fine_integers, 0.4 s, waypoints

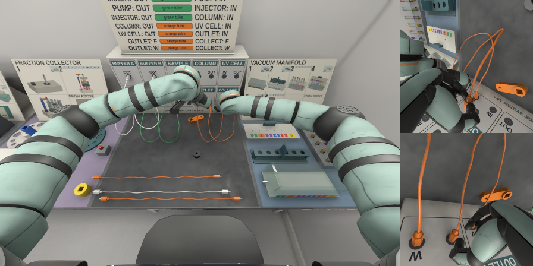R 665 -102 961, 94 -25 -22, -1 62 -78, 11, tips 17 22 91, 15 54 92, 6 37 53. L 568 10 1031, 71 30 -64, -1 91 41, 4, tips 15 -27 91, 15 -48 92, 5 -38 52. Base. Head 0 46. Camera 126 0 1391, 62 0 -78, 0 -100 0
66534,-10232,96127,-6130,17735,-8425,1095,1706,2228,9120,1472,5424,9156,552,3741,5331,56771,972,103079,2010,23067,5041,366,1497,-2667,9057,1543,-4827,9157,542,-3760,5222,0,0,0,11,8016

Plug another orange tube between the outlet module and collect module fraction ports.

61418,-11263,99196,-4831,19836,-7518,1409,1491,2030,9081,1418,5725,9158,552,3676,6158,56703,975,103116,2006,23067,5043,0,1521,-3414,8680,1674,-4142,8772,539,-3762,5213,-23,5,1,13,8016
